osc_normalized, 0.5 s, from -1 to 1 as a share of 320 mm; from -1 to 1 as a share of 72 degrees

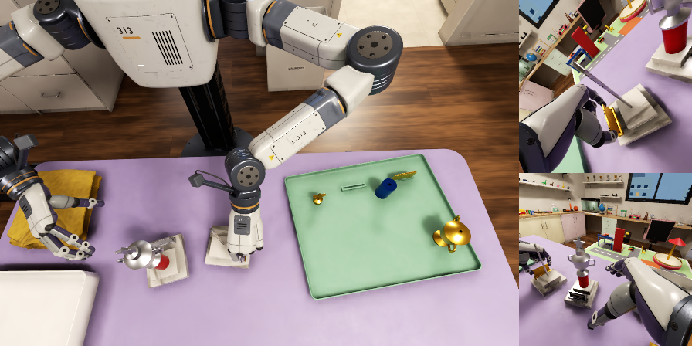R 553 -111 161, 5 61 -79, 96 19 21, 96, tips 15 -12 123, 21 106 124, 4 106 125, -13 107 122, -28 104 102. L 579 211 64, 2 2 -100, -99 11 -2, 34, tips 14 -14 124, 15 -81 125, 6 -45 63, -10 -43 56, -22 -41 51. Base. Camera 702 288 700, -44 -5 -89, 0 100 -6

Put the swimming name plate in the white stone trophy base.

[0.000, 0.000, 0.000, 0.000, 0.000, 0.000, -1.00, 0.000, 0.000, 0.000, 0.000, 0.000, 0.000, 0.000, 0.000, 0.000, 0.000, 0.000, 0.000, 0.000, 0.000, 0.000, 0.001, 0.001, -0.016, 0.000, 0.000, 0.000, 0.55, -0.005, 0.067, 0.012, -0.007, -0.069, 0.014, 0.000, 0.000, 0.000, 0.000, 0.000, 0.000, 0.000, 0.000, 0.000, 0.000, 0.000, 0.000]
